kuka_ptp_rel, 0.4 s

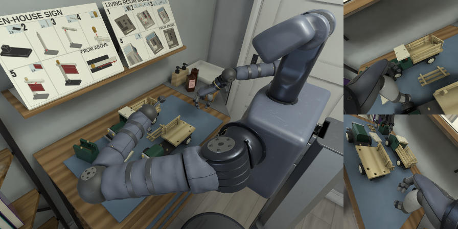R joints 52 81 -69 127 66 -44 16, 430 -270 150, 0 0 -100, 82 57 0, 27, tips 15 26 125, 24 67 126, 7 68 126, -10 41 66, -21 40 59. L joints 65 42 -80 116 37 -69 86, 530 81 157, 2 -28 -96, -100 -5 0, 50, tips 15 -3 125, 15 -91 126, 6 -43 74, -10 -40 66, -21 -39 59. Torso joints 799. Base. Camera -21 541 820, 49 -60 -63, -75 -66 5

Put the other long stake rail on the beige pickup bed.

R: PTP_REL {A1 0.05, A2 0.05, A3 0.03, A4 0.04, A5 0.09, A6 -0.03, A7 -0.04}
L: PTP_REL {A1 -5.66, A2 -8.59, A3 -2.85, A4 -11.91, A5 -7.35, A6 9.38, A7 1.95}
L: GRIP(50.0)
